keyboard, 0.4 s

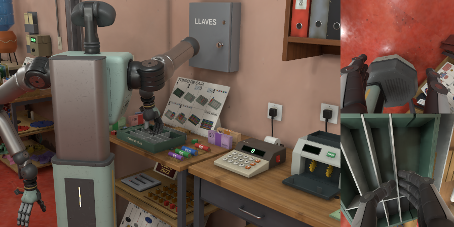R -85 670 2070, 15 98 13, 74 -20 64, 5, tips 0 -12 144, 23 11 146, 0 11 146, -23 10 146. L -669 1010 1803, 0 100 0, 39 0 92, 126, tips 0 76 145, 23 -74 147, 0 -74 147, -23 -74 147. Base. Camera 1518, 0 26 96, 100 0 0

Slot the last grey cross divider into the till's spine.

R> d8 r29 w10 e20 j1
